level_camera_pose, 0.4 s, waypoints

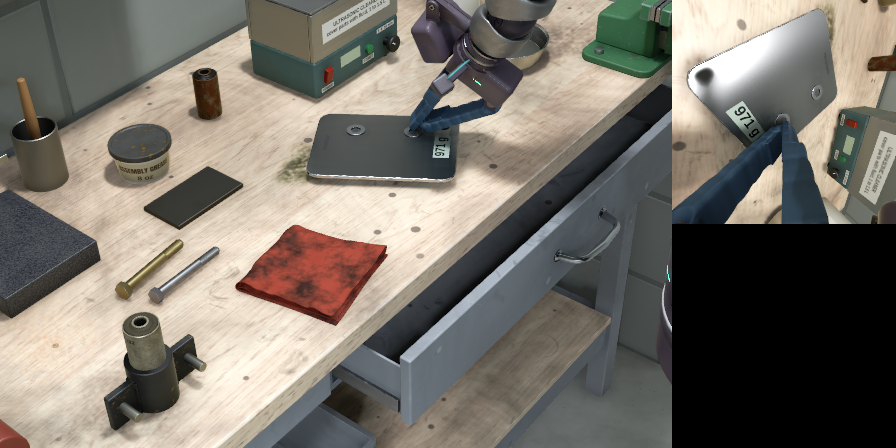R 87 908 1424, -42 83 36, -77 -54 34, 0. Camera 940, -3 61 79, 100 5 0
R522727606458583536423446534000

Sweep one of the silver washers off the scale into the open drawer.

R522729603459584535422448533000
